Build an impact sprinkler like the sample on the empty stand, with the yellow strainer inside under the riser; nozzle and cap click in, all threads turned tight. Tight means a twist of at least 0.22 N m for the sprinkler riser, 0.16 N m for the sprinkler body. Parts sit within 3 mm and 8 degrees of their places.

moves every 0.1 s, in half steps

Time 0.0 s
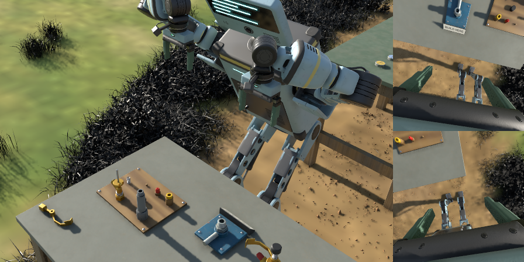C535 R489689618500600501429500570110e460658686 L552691536500600500428500570110e624663535

hold
B503502502
B511506509
B522511518
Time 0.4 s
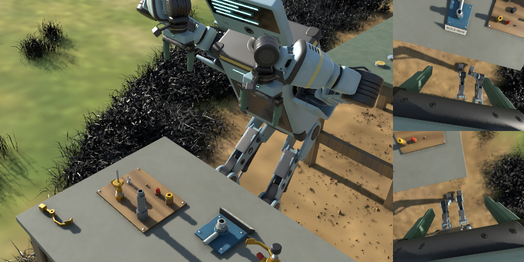C535 R489689614500600500428500569110e459658683 L554690533500600499427501568110e624663533

B533517526
B542522532
B549526538
B553528542
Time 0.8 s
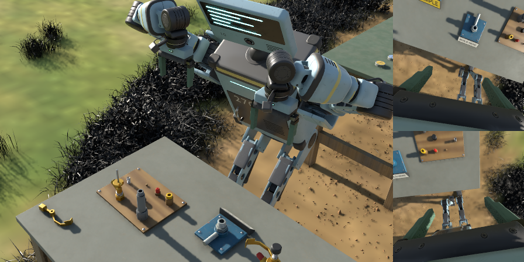C535 R488689583500600501421500561110e453658652 L561691509500600499420501560110e631663519

B555530544
B555530544
B553529543
B549527540
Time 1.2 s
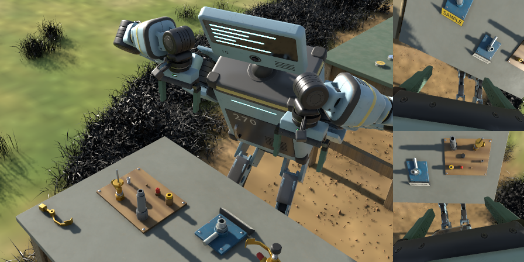C535 R493689544500600501413500550110e449658608 L575691480500600500413500549110e643663500

B543523534
B536518528
B526513521
B515508512
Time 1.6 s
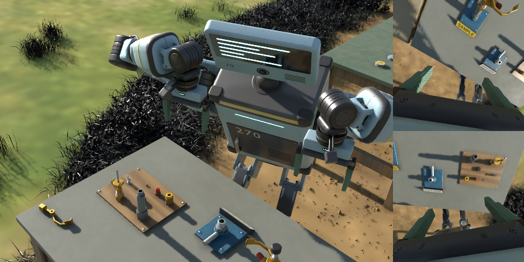C535 R498689522500600501410500544110e449658578 L585691465500600500410500543110e653663488

hold
hold
hold
hold
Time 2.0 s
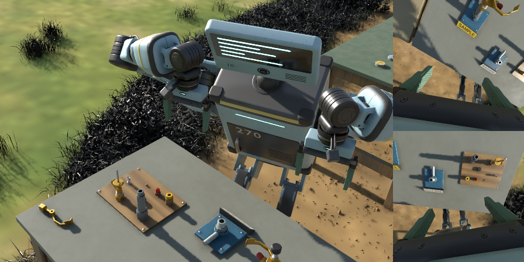C535 R499689522500600501410500543110e450658576 L586691465500600499409501542110e654663487

hold
hold
hold
hold
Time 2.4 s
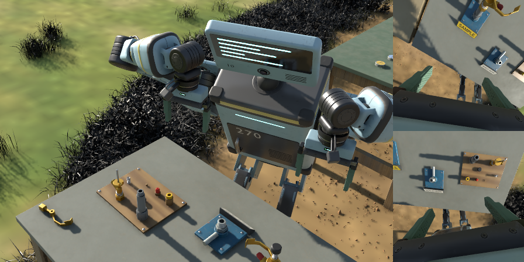C535 R499689521500600501410500543110e450658576 L586691465500600500409501542110e654663487

hold
R496524500500500500495
R490550503500500500484
R483576504
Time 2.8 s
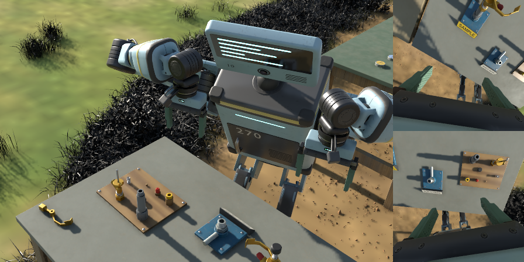C535 R498696522500600501410500543094e448661576 L586691464500600500409500542110e654663487

R478596507500500500489e467542513
R476608506e467546515
R478608507500500500489e469548514
R478610507e469552514
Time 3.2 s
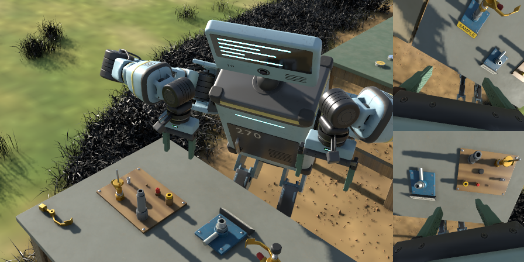C535 R493720523500600501410500543072e440671579 L586691464500600500409500542110e654663487

R478610507498500499489e474552512
R476608506e476552512
R476608508499500502490e479552509
R478606507e483552506
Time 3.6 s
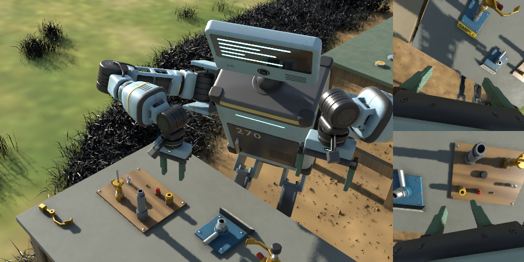C535 R487744525500600500410499543051e435683581 L586691464500600500409500542110e654663487

R481602506500500500495e485548507
R483580504e489538507
R488556504e494524504
R495528502
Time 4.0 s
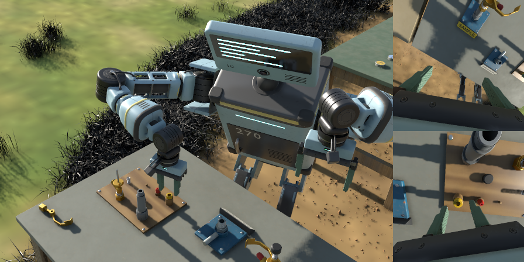C535 R484760526500600501410500543046e433691582 L586691464500600500409501542110e654663487

hold
R500500500
hold
hold
R501508498
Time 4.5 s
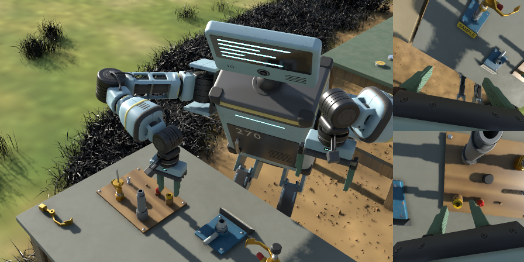C535 R484760526500600500410500543046e433692582 L586691464500600500409500542110e654663487

R501516498
R501520498
R501518498
R500510500
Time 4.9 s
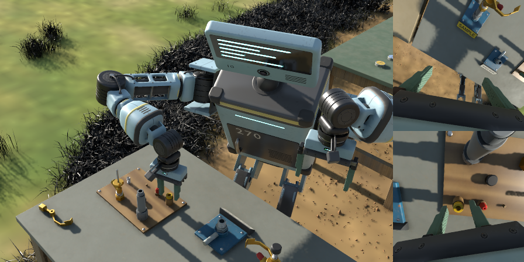C535 R484764526500600501410500543046e433693581 L586691464500600500409501542110e653664487

hold
R500500500
R500500500500500500472
hold
hold
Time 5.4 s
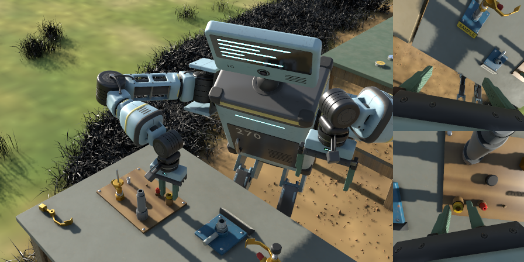C535 R484764526500600500410500543028e433694581 L586691464500600500409501542110e653664487

hold
R500500500500500500497
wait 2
R500464500
R503432497
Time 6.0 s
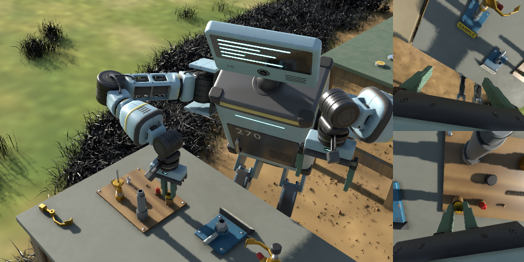C535 R484762525500600500410500543020e433693582 L586691464500600500409501542110e654664487

R518434487
R535452475500500500500
R557468455e533468435
R577480443e547472413
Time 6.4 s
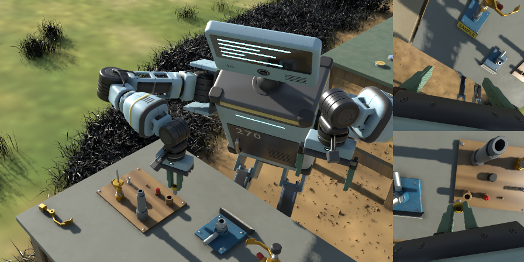C535 R492750520500600500410500543020e437686574 L586691465500600500409501542110e654663487

R585488438e556480408
R586492436e564488409
R586492436e565492417
R583494437e572494422
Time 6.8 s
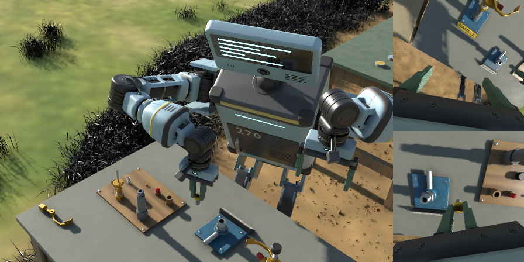C535 R511748506500600501410499543020e451683554 L586691464500600500409501542110e654663487

R577496441
R569500447
R551508461
R532514476
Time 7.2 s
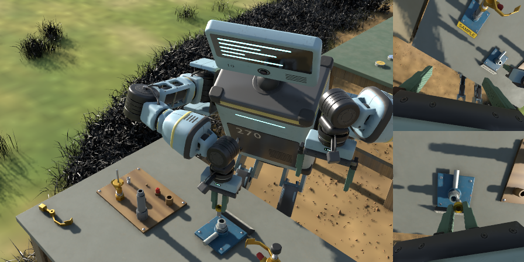C535 R526748495500600501410499543020e464683542 L586691464500600500409501542110e654663487

R515510488
R503504497
hold
hold
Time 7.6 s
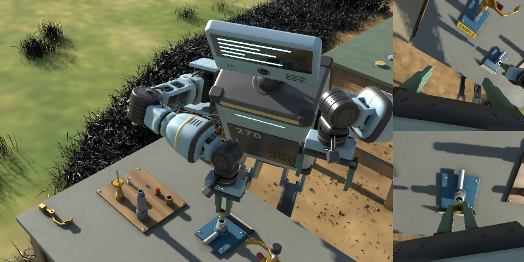C535 R528749494500600500410500543020e466684540 L586691464500600500409501542110e654663487

R499502502
R499508504
R499524504
R499536502
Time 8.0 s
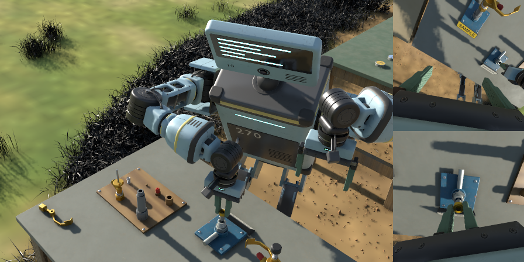C535 R527752494500600500410500543020e466685540 L586691464500600500409500542110e654663487

R500536500
R500530500
R500516500
hold
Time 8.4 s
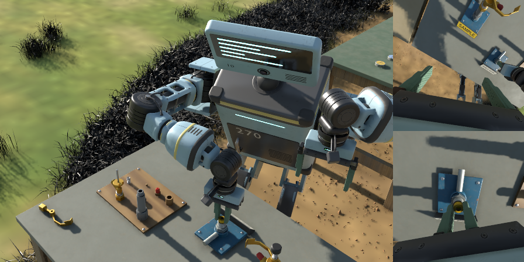C535 R527758494500600500410500543020e466689539 L586691464500600500409500542110e654663487

hold
R500500500500500500520
hold
hold
hold
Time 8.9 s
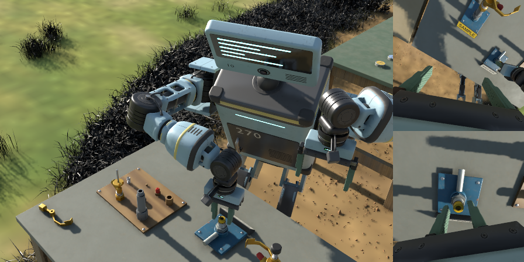C535 R527758494500600500410500543040e466689539 L586691464500600500409500542110e654663487

hold
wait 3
R500484500e501488503
R500470500e500476506
R497470501
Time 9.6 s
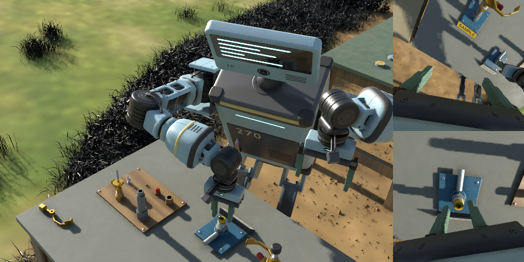C535 R527755494500600500410500543040e466686540 L586691464500600500409500542110e654663487

R489476502500500500503
R458466510
R425454519500498500500
R401456525
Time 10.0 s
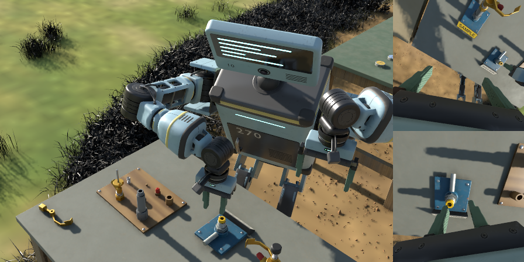C535 R518747496500600500409500542043e459683546 L586691464500600500409500542110e654663487

R393466529500498500505
R391478528e439496571
R391484528502498501503e445498573
R390486527502498501500e450506571
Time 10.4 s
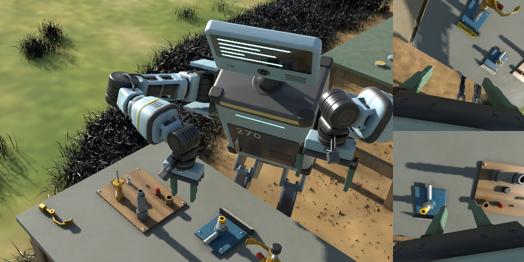C535 R495741502500600500409500541051e445682562 L586691464500600500409500542110e654663487

R390490527500498500503e454510572
R390496527500498500500e462510569
R397500526
R418500521499498502500
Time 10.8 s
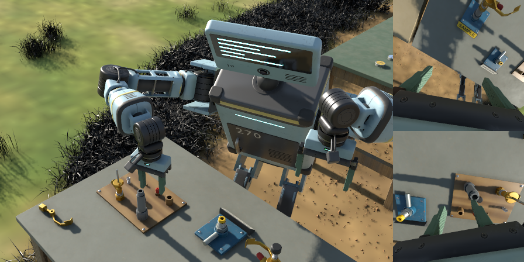C535 R471740508501600500408501540054e436685577 L586691464500600500409500542110e654663487

R441500514
R470500506
R491500501502500501500
hold
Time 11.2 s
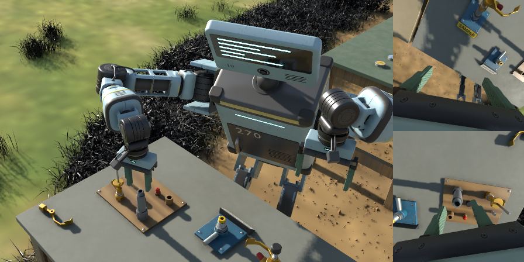C535 R463740510500600500408500539054e434687582 L586691464500600500409500542110e654663487

hold
R504520500
R506542500
R504554501
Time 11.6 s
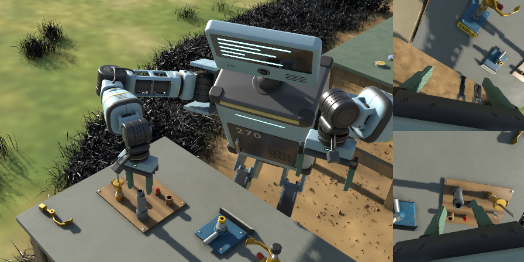C535 R463743510500600500408500539054e434688581 L586691464500600500409500542110e654663487

R502556501
R502546501
R502530501e501504496
R500514500e501500498
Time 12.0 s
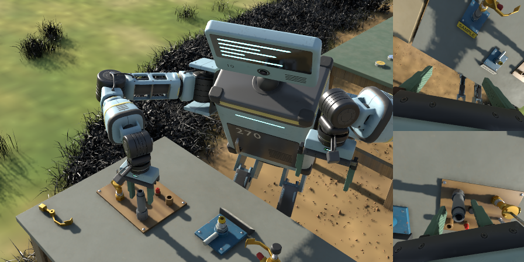C535 R464754510500600500408500539054e433692581 L586691464500600500409501542110e653664487

R500504500
hold
R500504500500500500460
R500498500500500500460
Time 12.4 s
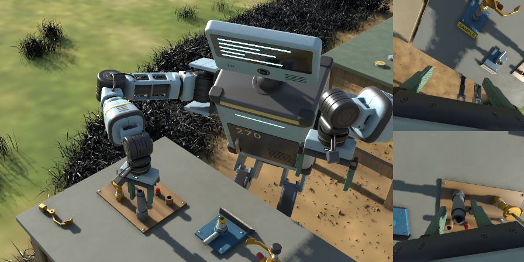C535 R464755510500600500408500539045e433692581 L586691464500600500409501542110e654663487

R500498500500500500460
R500500500500500500469
hold
hold
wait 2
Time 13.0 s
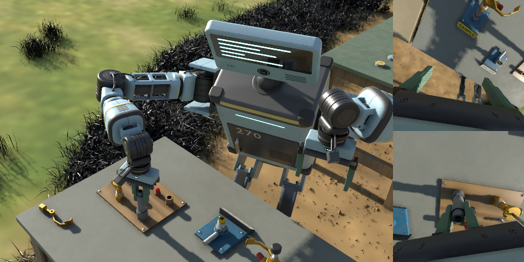C535 R464755510500600500408500539024e433692581 L586691464500600500409500542110e654663487

R500474500
R507450498500506500500
R540438489500530500500
R578442480500558500500e527456455
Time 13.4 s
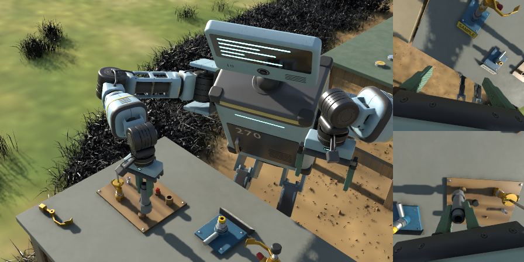C535 R467746509500600500412500548024e434689579 L586691465500600500409501542110e654663487

R599456475500574500500e538456439
R607470471500582500500e543460435
R611478471499586497500e549466433
R613480472499588497500e557464434
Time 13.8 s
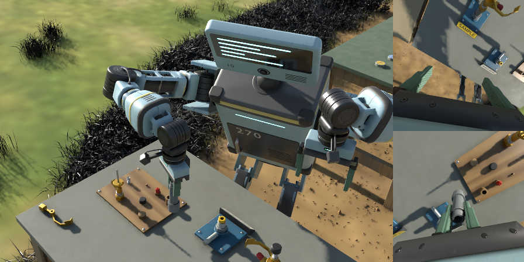C535 R490738503499600500454500589024e444679565 L586691464500600500409501542110e654663487

R615480472499588497500e566464433
R613480472498588499500e573462435
R609480472500584500500e577464441
R602486474501578498500e577470448
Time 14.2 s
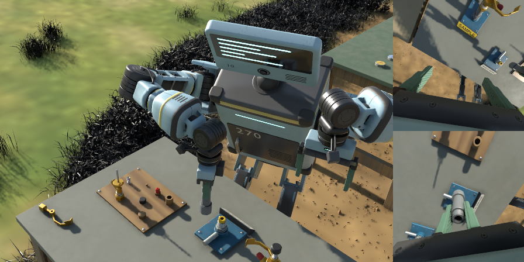C535 R518734496499600501525499597024e460671551 L586691464500600500409501542110e654663487

R578498480499562497500
R552508487498542499500
R525508495500522500500
hold
